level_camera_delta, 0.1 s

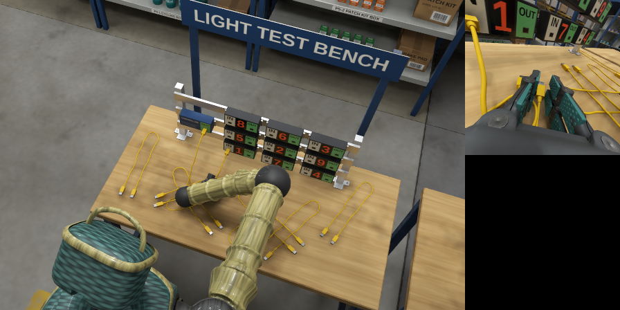R 61 1741 972, 84 30 45, 47 1 -89, 21. Base. Camera 2591, 3 84 54, 100 -3 0

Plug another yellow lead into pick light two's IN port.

R501502500499500500479 B500500500
